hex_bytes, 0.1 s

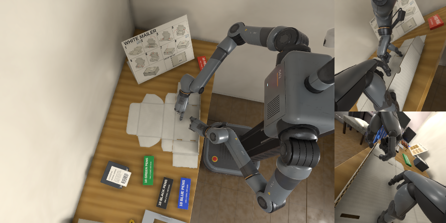R 83 1291 452, -1 100 -2, -38 -2 -92, 59, tips 16 -5 124, 28 95 126, 6 45 64, -14 43 57. L 162 1252 339, -6 100 7, 77 9 -64, 27, tips 18 -16 108, 27 -77 109, 6 -44 75, -13 -40 67. Base. Camera 1309, -1 94 33, 100 1 0

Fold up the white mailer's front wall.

8008008008008008008B680080080080080E8048008008008008008007B67A2838800800800BC6800800800800800800800800800800800800800800800
